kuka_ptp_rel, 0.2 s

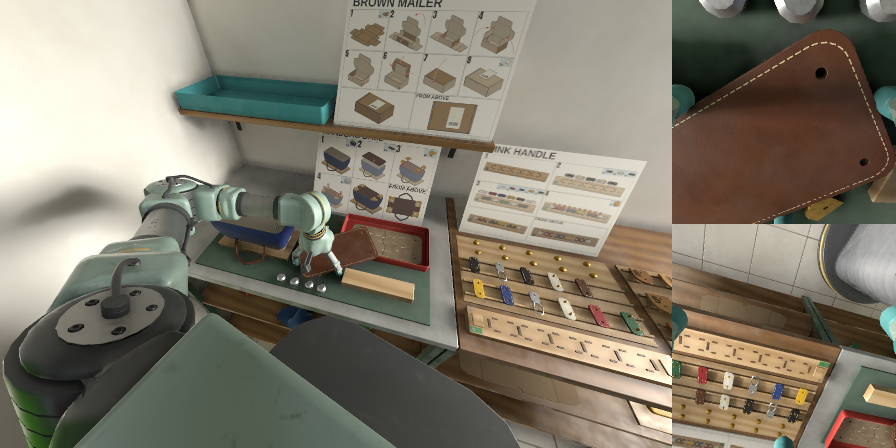R joints 112 72 -81 126 -120 141 94, 329 -348 1117, 0 0 -100, 0 100 0, 142, tips 0 -82 147, 71 41 147, -71 41 147. L joints 61 59 -79 125 90 -103 55, 421 288 837, 20 6 -98, -71 70 -10, 137, tips 0 76 146, 67 -38 146, -67 -39 146. Torso joints 369. Base. Camera 94 40 1404, 59 35 -72, 50 -86 0

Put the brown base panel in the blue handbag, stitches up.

L: GRIP(132.4)
L: SET_thumb({thumb_x 0.0, thumb_y -1.0, thumb_z 1.6})
L: SET_index({index_x -1.1, index_y 1.0, index_z 1.6})
L: SET_middle({middle_x 2.0, middle_y 0.9, middle_z 1.9})
